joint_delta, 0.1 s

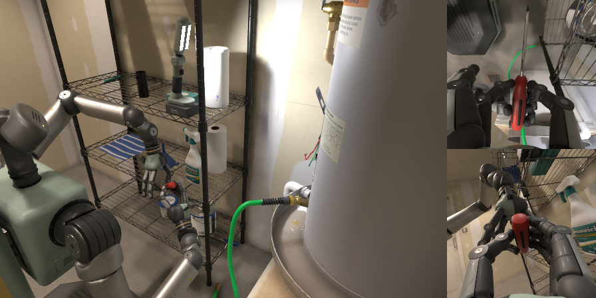R joints -10 17 6 117 -44 39 141, 466 -114 668, 37 73 57, 93 -26 -27, 21, tips 0 -19 144, 23 14 146, 0 19 146, -23 18 146. L joints 120 14 -104 99 -60 33 -3, 473 -72 651, -9 -30 -95, 99 -13 -5, 19, tips 0 18 143, 23 -77 145, 0 -18 146, -23 -78 145. Torso joints 292. Camera -194 -815 1355, 73 49 -48, 55 -83 0

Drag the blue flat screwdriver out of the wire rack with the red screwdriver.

R502498502504499498504485t500527487i500484494m500484494r500483494 L504501501498500507498485t500471485i500500500m500540477r500500500 T475
